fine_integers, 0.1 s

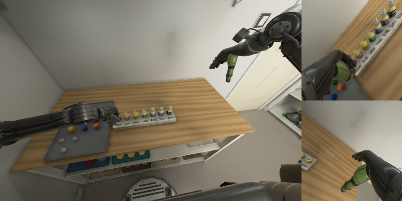R 469 -392 1120, 0 0 -100, 100 0 0, 96, tips 15 -12 123, 21 106 124, 4 106 125, -13 107 122, -28 104 102. L 438 137 883, 0 1 -100, -94 34 0, 4, tips 15 -38 123, 24 -57 125, 6 -57 125, -10 -42 56, -22 -41 51. Base. Camera 102 -13 1360, 69 -11 -71, -15 -99 0
46879,-39203,111972,-22199,-22201,-3,9600,1497,-1203,12307,2111,10564,12424,396,10632,12533,-1254,10668,12163,-2814,10435,10223,43784,13667,88276,-17980,25714,85,360,1524,-3840,12328,2400,-5724,12485,576,-5675,12452,-966,-4219,5621,-2191,-4137,5085,0,0,0

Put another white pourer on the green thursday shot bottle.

46863,-39244,111969,-22195,-22197,-22,9600,1492,-1200,12307,2112,10562,12425,393,10631,12533,-1256,10666,12164,-2816,10434,10224,45690,8753,89772,-17962,25702,41,0,1626,-4936,11985,2265,-5131,12284,559,-5124,12196,-973,-4236,5598,-2161,-4140,5080,-13,17,0
